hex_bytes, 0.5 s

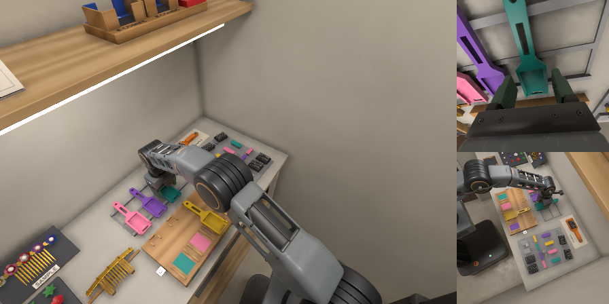R -235 717 486, -1 100 1, 57 0 82, 63. Base. Camera 759, 0 73 68, 100 -1 0

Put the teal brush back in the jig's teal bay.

8057FE88480080080053F800800800
